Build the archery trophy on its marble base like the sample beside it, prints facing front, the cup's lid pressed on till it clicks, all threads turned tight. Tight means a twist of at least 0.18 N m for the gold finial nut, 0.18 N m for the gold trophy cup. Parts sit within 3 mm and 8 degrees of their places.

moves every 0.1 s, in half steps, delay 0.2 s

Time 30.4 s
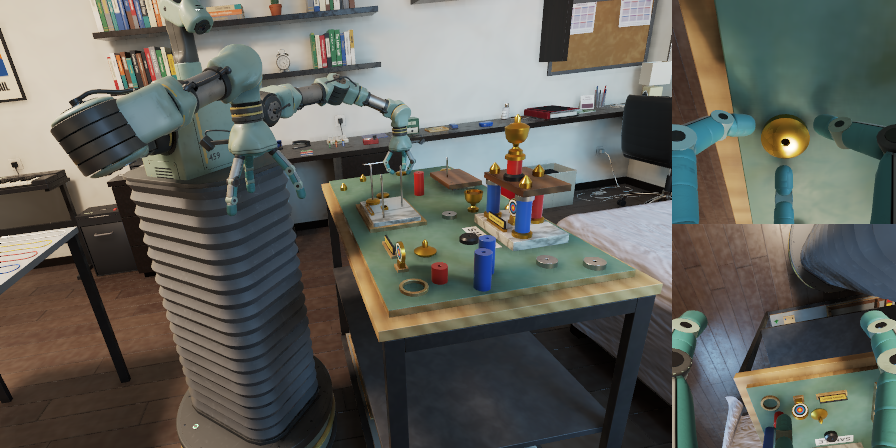C521 R453553442500600500556500583142t500418647i571541647m429541647e413511387 L557605651500600500560500420054t500536641i530483640m470483640e495517633

Lt500495499i492505496m508505497
Lt500495498m507504497
Lt500504499i506497500m494497500
Li509495502m492495501
Lt500507500i510494502m491494501
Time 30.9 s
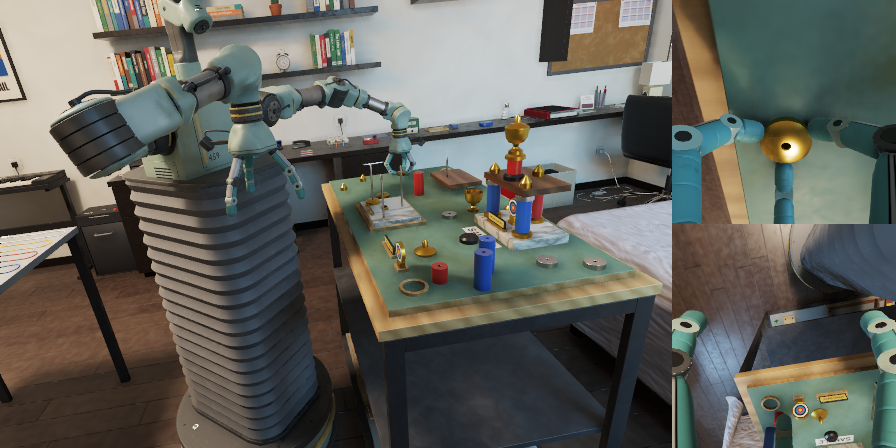C521 R453553442500600500556500583142t500418647i571541647m429541647e413511387 L557606650501600500560499420044t500532638i525486637m475486637e495518633

Lt500505500i504497501m495497501
L494500498t500495496i497502495m503502495
L494504498t500491495
L494506500t500493495i495502495m505503495
L494502500t500498498i496502498m504502498
